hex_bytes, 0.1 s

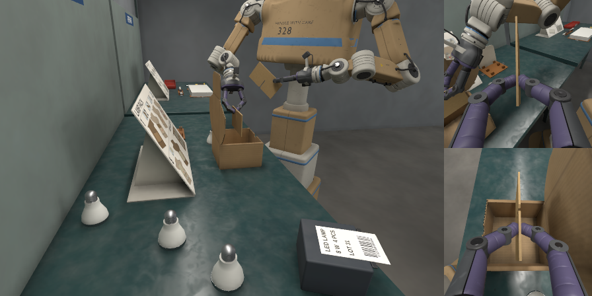R 55 234 926, 10 68 -73, -99 -2 -16, 0, tips 0 -5 145, 0 7 146. L 224 138 1042, -79 22 56, 58 1 81, 0, tips 0 6 145, 0 -7 146. Base. Camera 422, 1 39 92, 100 -2 0

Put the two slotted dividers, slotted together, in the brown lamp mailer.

800800800800800800FF88008008008008008007E87F77E5800800800FEF800800800800800800800800800
